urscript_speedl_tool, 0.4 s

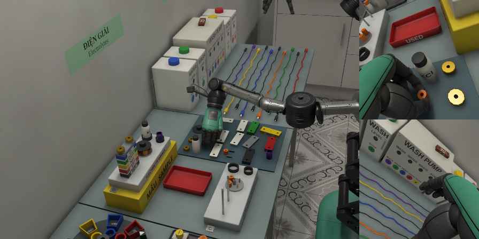R 389 590 1680, 0 100 0, -94 0 35, 96, tips 15 -12 123, 21 106 124, 4 106 125, -13 107 122, -28 104 102. L 16 903 1180, -22 97 3, 11 0 99, 3, tips 15 -33 124, 16 -58 125, 7 -43 71, -10 -40 63, -21 -39 57. Base. Camera 929, -5 56 83, 100 8 0

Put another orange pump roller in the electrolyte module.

speedl(in_tool([0.000, 0.000, 0.000, 0.00, 0.00, 0.00]), a=5) # right
rq_move(0) # right
set_thumb([0.000, 0.000, 0.000]) # right
set_index([0.000, 0.000, 0.000]) # right
set_middle([0.000, 0.000, 0.000]) # right
set_ring([0.000, 0.000, 0.000]) # right
set_little([0.000, 0.000, 0.000]) # right
speedl(in_tool([0.017, -0.024, -0.117, -0.02, 0.00, 0.08]), a=5) # left
rq_move(255) # left
set_thumb([0.000, 0.000, 0.000]) # left
set_index([0.000, 0.000, 0.000]) # left
set_middle([0.000, 0.000, -0.007]) # left
set_ring([0.000, 0.000, -0.007]) # left
set_little([-0.001, -0.001, -0.005]) # left
set_base([0.000, 0.000, 0.000])
